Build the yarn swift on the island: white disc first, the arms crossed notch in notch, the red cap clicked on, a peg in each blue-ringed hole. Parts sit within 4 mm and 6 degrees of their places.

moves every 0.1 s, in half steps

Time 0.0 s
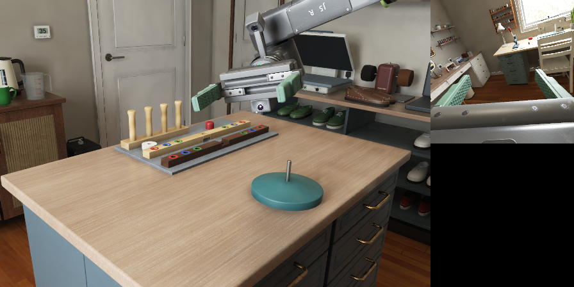C520 R509530369461507408411522540110e584465382

R497502501
B502495500
B507484500
B514469500
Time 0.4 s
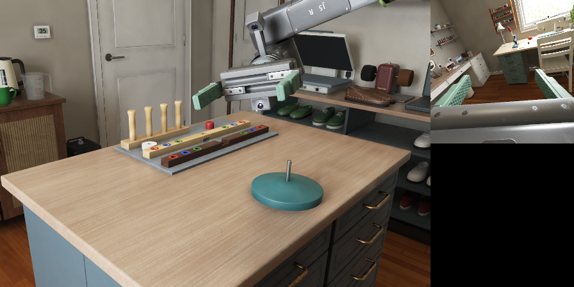C520 R509530371461507408411522540110e584465385

B519458500
B522454502
B522458502
B516467500
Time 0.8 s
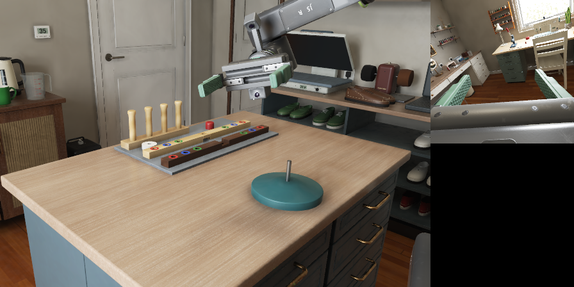C520 R510530395461507408411522540110e588464406

B507482499
hold
hold
hold
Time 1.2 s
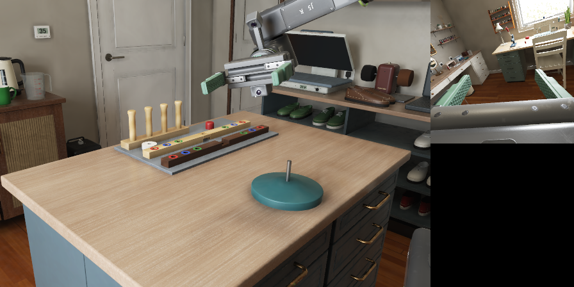C520 R511530396461507408411522540110e589464410

hold
hold
hold
hold
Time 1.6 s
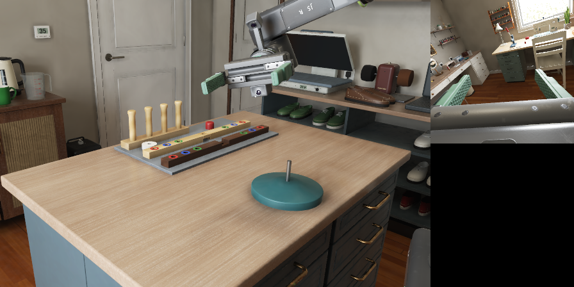C520 R511530397461507408411522540110e589464410

R496512509507498508460
R490522517517496515460
R485528522522496519460
R485530522524496523500
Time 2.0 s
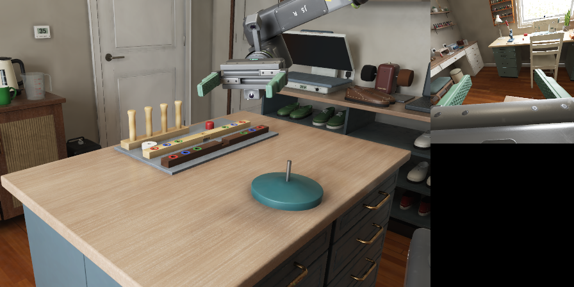C520 R509534400462514409408506539097e587465411

R486534524528494525460
R485534526528492525468
R485532526526492524500
R485532526526492524500
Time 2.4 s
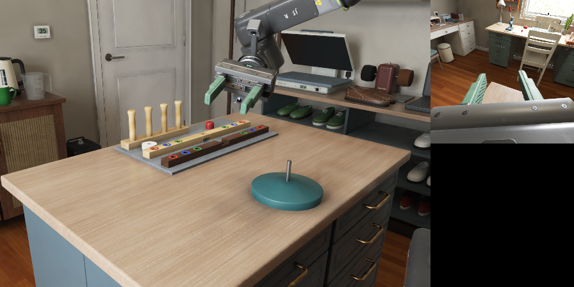C520 R506541405463526411407481533054e583467413

R484532528526492524500
R484532528526490524500
R486530529526488524500
R486530529526488524500
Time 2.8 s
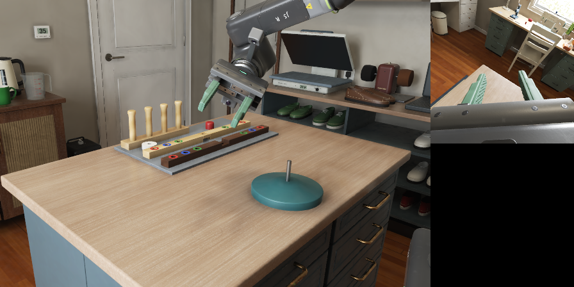C520 R503547411464537414411459519054e580468415

R485530531526488524500
R485530531526486524500
R485530531526486524500
R485530531525486521500
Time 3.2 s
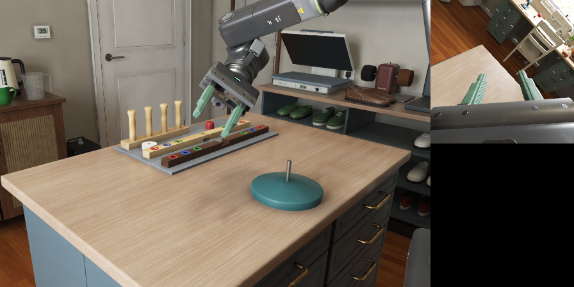C520 R500553417466548419419441500054e577470417

R485528531525484521500
R485528531525482521500
R486526533525482521500
R486526533525482521500
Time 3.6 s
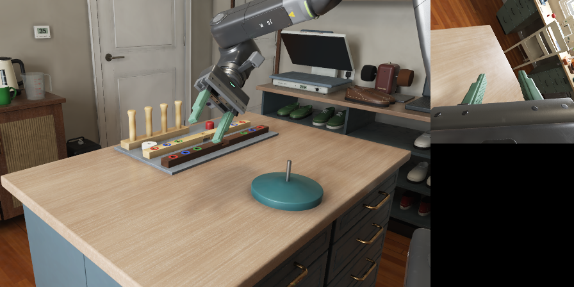C520 R497559423468558425431431477054e574472419

R485526535525482521500
R485526535524482520500
R485524535524480518500
R486524533524480518500
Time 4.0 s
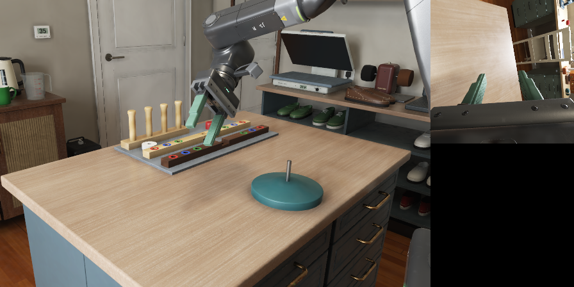C520 R494563430469566432448428454054e571474420

R486524533524480518500
R484522537524478518500
R484522537523478516500
R484522537523478516500
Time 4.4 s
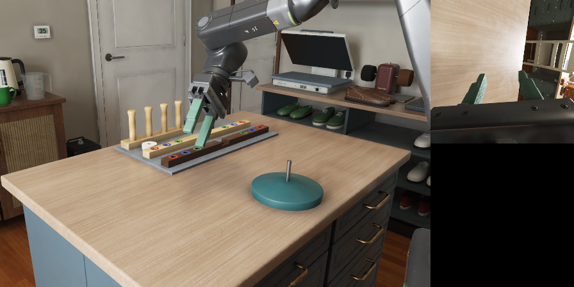C520 R491568438471574440466433434054e568477422

R487522536523476516500
R487520536523476516500
R484518537523476516500
R484518537523476516500
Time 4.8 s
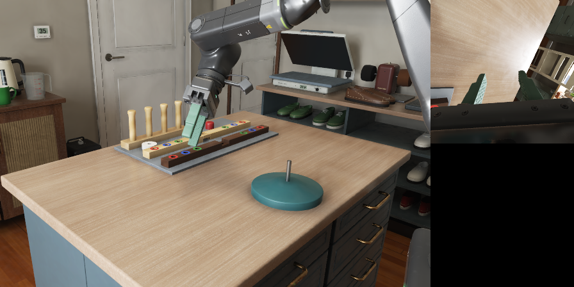C520 R488571445472581448488443418054e565479423

R484518537524474514500
R484518537523474513500
R484516537523474513500
R484516537523474513500
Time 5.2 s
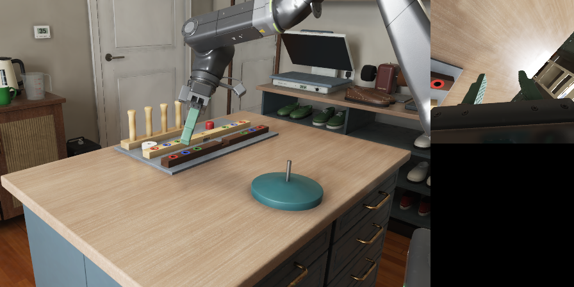C520 R485574453473586457511459410054e562482424

R484514537523474511500
R484516537523472511500
R484514539522472510500
R484514539522472509500
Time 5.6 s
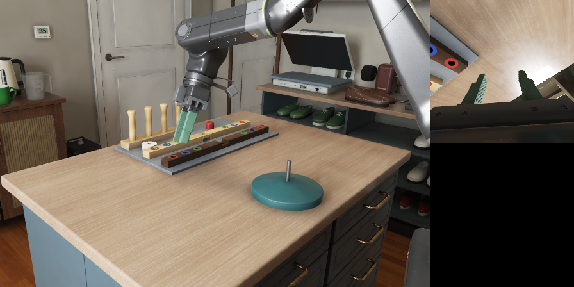C520 R482577459473590465531474408054e559484426

R484512537522472509500
R484510537522472509500
R484512539522472509500
R484512539522472509500
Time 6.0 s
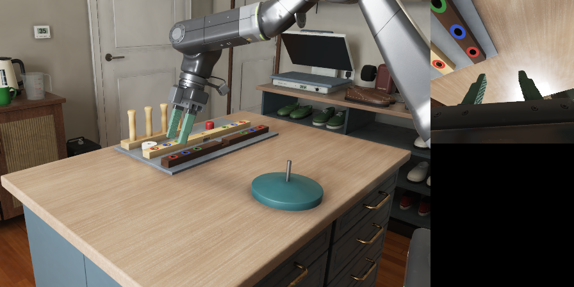C520 R479579468474594477554494416054e557487427

R484510537522472506500
R484508537522472504500
R483508536522470504500
R483508536522470504500
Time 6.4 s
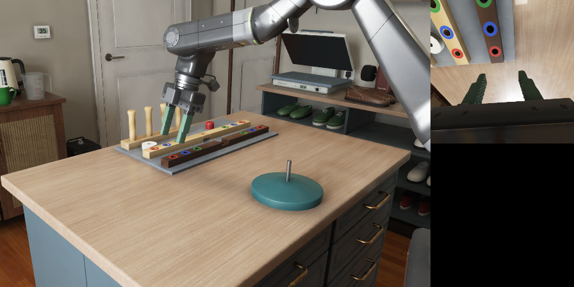C520 R475580476474596487572510431054e554490428

R483508536522470504500
R483508536522470504500
R481506535521470503500
R481504535521470501500
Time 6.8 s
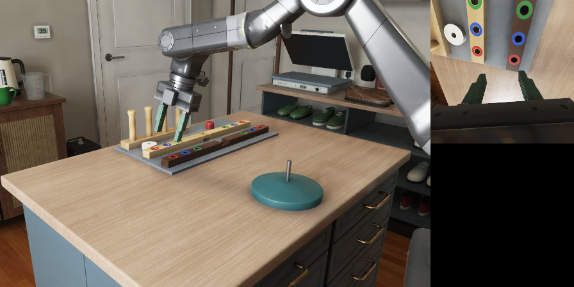C520 R472581483474596497585522452054e551493429

R483506536521470501500
R484504534521470501500
R482504533522470500500
R480502532523470498500
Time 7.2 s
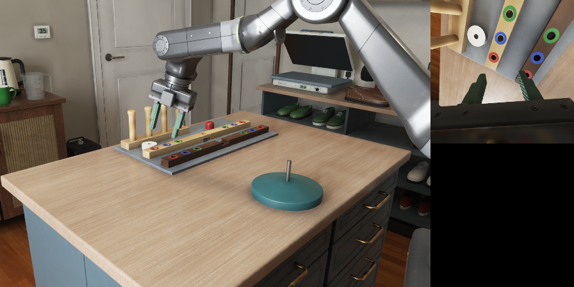C520 R468581490473596507593528477054e549495430

R482504533523472498500
R482502533521472499500
R482502533521470497500
R483504532521472497500
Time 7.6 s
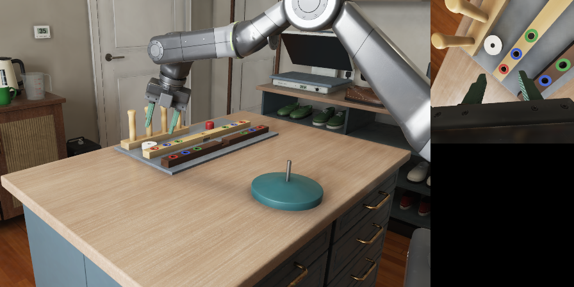C520 R464581496473595517596527504054e547499431

R489504519512482497500
R496502509
R500502504500500500500
hold
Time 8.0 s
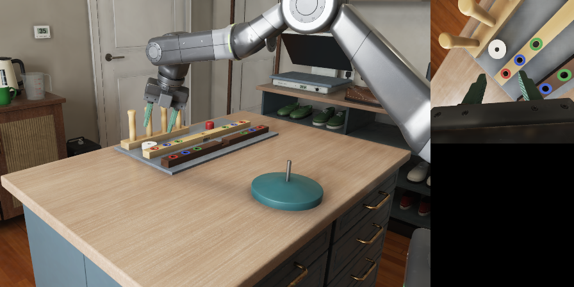C520 R463580498472594519596526510054e546500431

R497504505502498501500
R490504515510488498500
R483504525518476495500
R479504530520472494500
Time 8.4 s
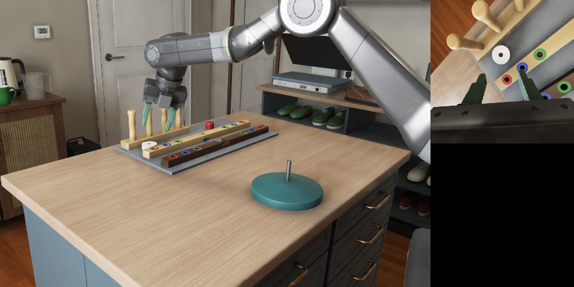C520 R461580501472593524594523524054e545501431

R481502531520470494500
R482502529521470493500
R480504528523472493500
R477508529523472493500
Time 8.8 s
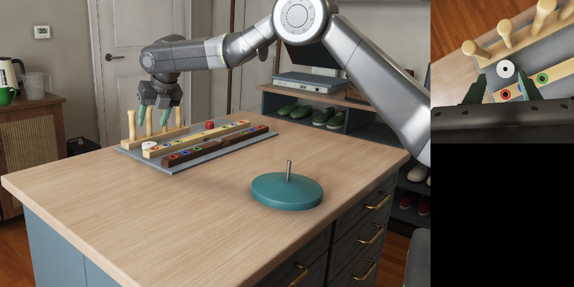C520 R457580507470589533588512547054e542505432

R480508528521472493500
R483516525518476491500
R486522520514482494500
R489518513508490497500
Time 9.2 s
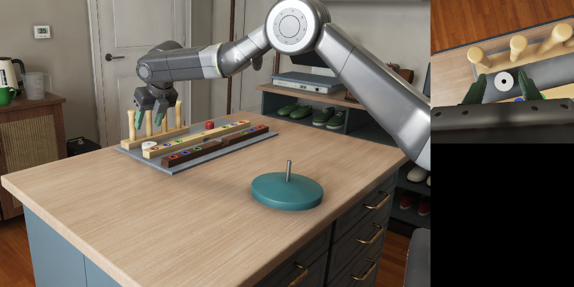C520 R454583511469587539579500561054e540509433

hold
hold
hold
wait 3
R497506505
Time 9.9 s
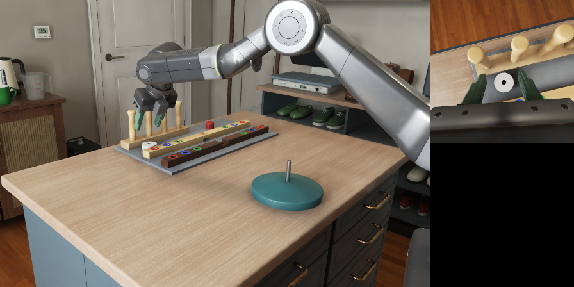C520 R454583511469586539579500562054e539510433

hold
R497506505
hold
hold
R501518503500494500500
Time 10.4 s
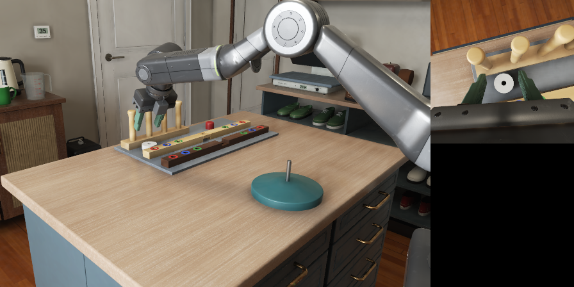C520 R453584511469587539579500562054e539510434

R503532499500488500500
R503536499500488500500
R503534499500490500500
R502534501
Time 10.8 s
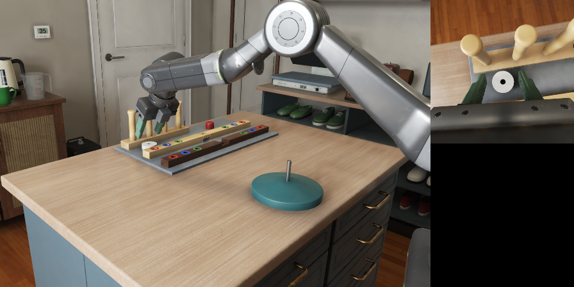C520 R454590511466586537573500568054e540510434

R499534502
R498536504
R498534504
R498522504
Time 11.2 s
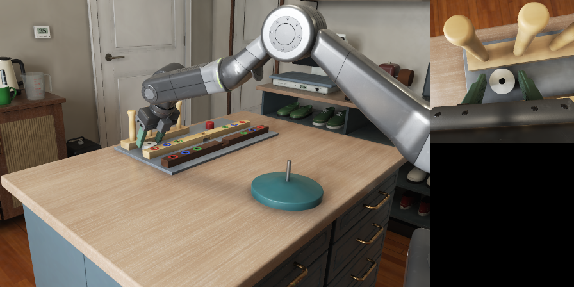C520 R454597510465586537573500569054e538513435

hold
hold
R499502502498500499460
R498504504498500499460
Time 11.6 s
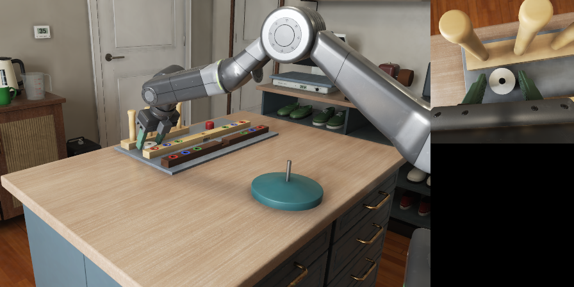C520 R454597510466587536573500569054e538513435

R498504504500500500460
hold
R498502504500500500460
R498504504500500500490
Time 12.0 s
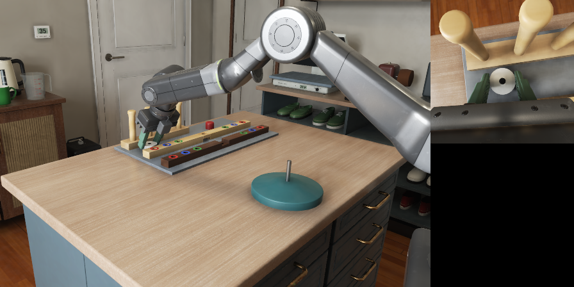C520 R454597510466587536573500569041e538513435

R498504504500500500490
R498504504500500500490
hold
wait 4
R499474502
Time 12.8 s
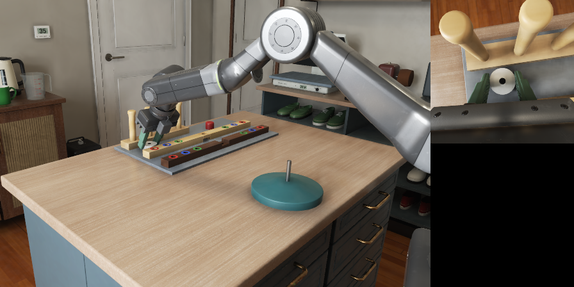C520 R454597510465586537573500569041e538513435

R502442501
R517424493500502500500
R534430481498504499500
R555446464498508499500
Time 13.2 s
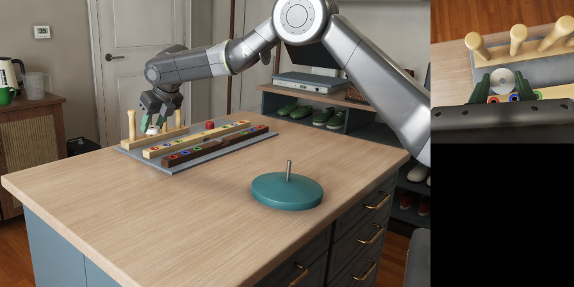C520 R458582508466586537574500568041e544503432

R572468452500512500500
R582486446501512498500
R582496444499512497500
R582500446498512499500
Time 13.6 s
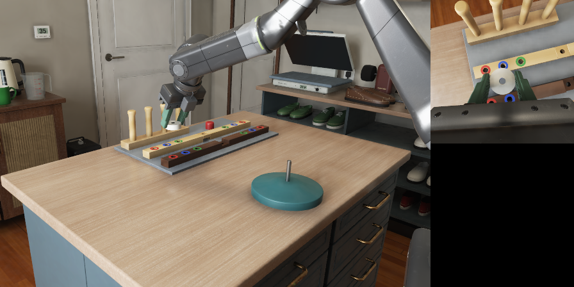C520 R475577496469586540580500561041e555486423

R583502447498514499500
R583504447498514499500
R582504444500512500500
R582504444501512498500
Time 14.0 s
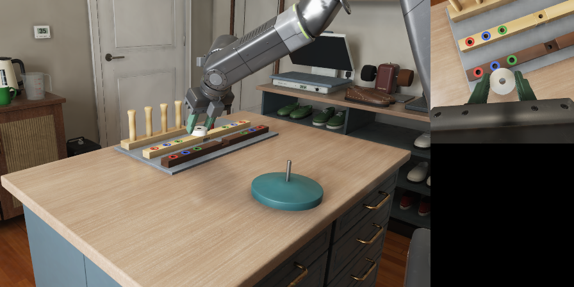C520 R494577483473586543585500553041e567474414

R584502445499512497500
R583504447498512499490
R583504447498514499490
R583502447498514499490
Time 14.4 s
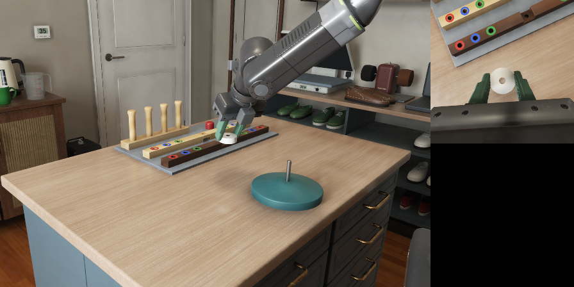C520 R510577472477586545589500545040e580466406

R583502447500512500500
R584502445500512500500
R582502444498512499500
R579502447498512499500
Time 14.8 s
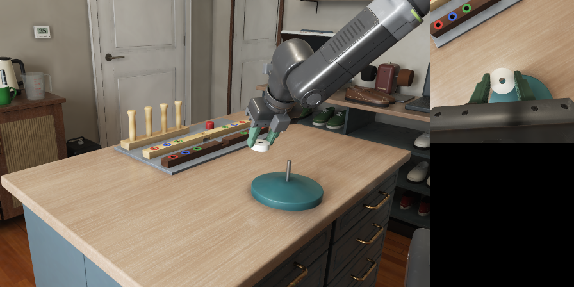C520 R532576457482586547593500536039e593460398

R574504452498512499500
R558504463498510499500
R539504479501506498500
R518504491
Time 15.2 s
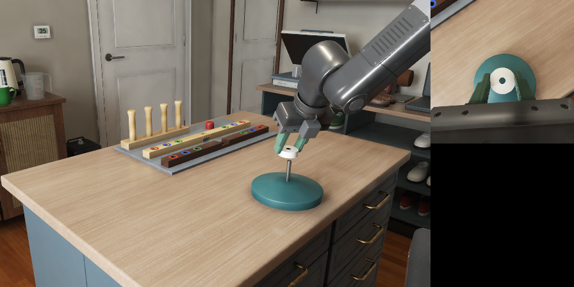C520 R545576448485586549596500529039e603458393

R503502499498502499500
hold
hold
R495508497
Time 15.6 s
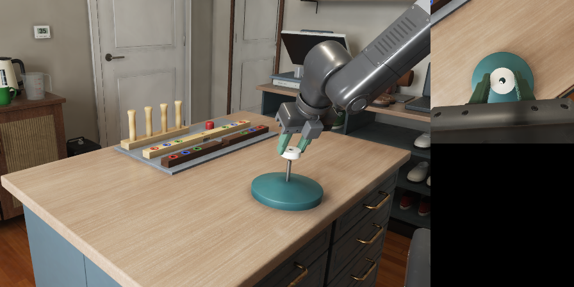C520 R545576448486587548596500528039e604458393

R493512492
R494516495
R498522499
R499528502
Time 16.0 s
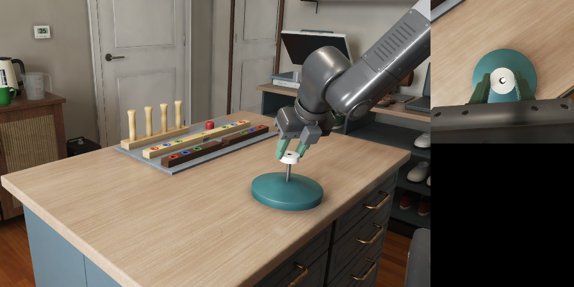C520 R544579446486586548596500528039e601458393

R498534504
R498544504
R498550504
R498544504
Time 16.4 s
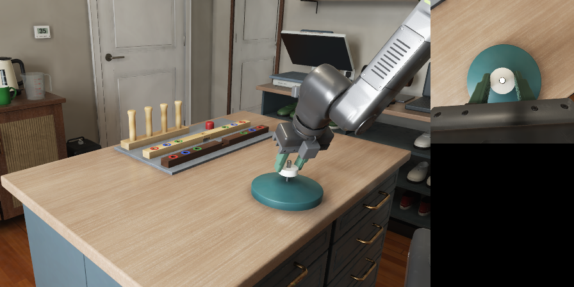C520 R544588446486587548596500528039e592461398

R499532502500500500514
hold
hold
R499504502
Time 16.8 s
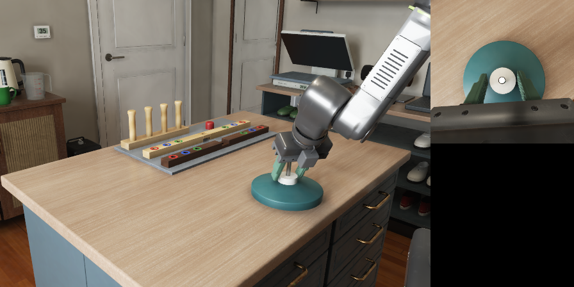C520 R544591446486586548596500528053e589462400

hold
R500504504
hold
hold
R494472513500502500500
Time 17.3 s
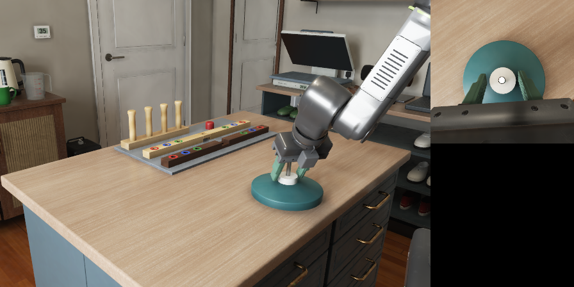C520 R544591446487586548596499528053e589462400

R486442524500508500490
R475440543499518502500
R462454566497528501500
R453474579498534499500
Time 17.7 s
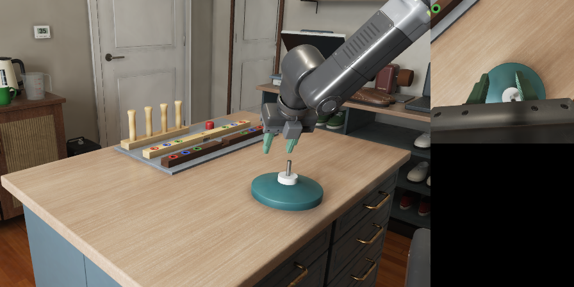C520 R538578457493587549599501512044e593460398

R450492580498534499500
R450504580500534500500
R452510581500536500500
R453514579500536500500
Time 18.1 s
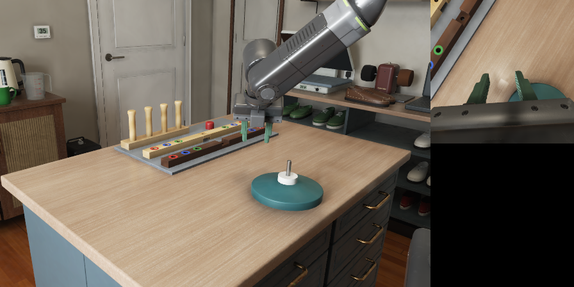C520 R527579474507588548599501485043e579467407

R453518579500536500500
R453518579500536500500
R453518579500534500500
R453520579500534500500
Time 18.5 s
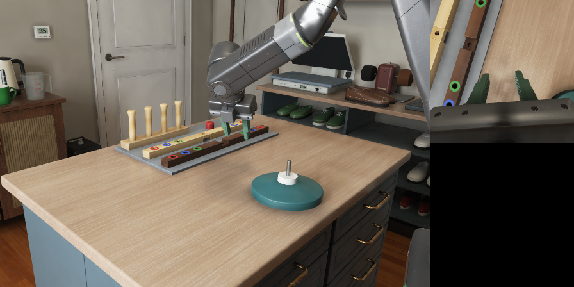C520 R517582491519588544591500459043e564478418

R451520579499536502500
R451520579499534502500
R452518577500532500500
R461516563500526500500
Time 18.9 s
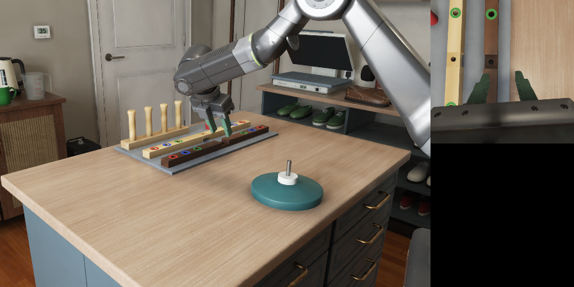C520 R507586507530588537578500437043e551494431

R471512546500520500500
R483506525
hold
hold
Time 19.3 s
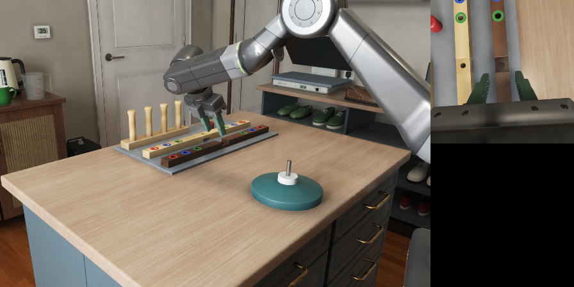C520 R504586512532588535574500433043e547502436

hold
R498528504
R498550504
R498556504
